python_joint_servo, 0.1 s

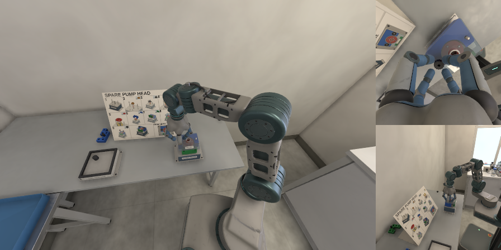R joints 19 -84 15 93 1 71 -134, 379 299 1007, 0 0 -100, -94 -33 0, 32, tips 0 -26 158, 25 0 157, 0 25 157, -26 0 158. Torso joints 570. Base. Head 12 49. Camera 16 179 1540, 65 13 -75, 20 -98 0
arm.servo_j([0.328, -1.471, 0.270, 1.625, 0.009, 1.246, -2.342])
arm.gripper.move(0.032)
arm.move_thumb(0.000, -0.026, 0.158)
arm.move_index(0.025, 0.000, 0.157)
arm.move_middle(0.000, 0.025, 0.157)
arm.move_ring(-0.026, 0.000, 0.158)
torso.move(0.570)
base.move(0.000, 0.000, 0.000)
head.move(0.202, 0.851)

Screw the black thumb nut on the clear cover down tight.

arm.servo_j([0.328, -1.477, 0.265, 1.643, 0.022, 1.225, -2.828])
arm.gripper.move(0.031)
arm.move_thumb(0.000, -0.025, 0.158)
arm.move_index(0.024, 0.000, 0.157)
arm.move_ring(-0.026, 0.000, 0.157)
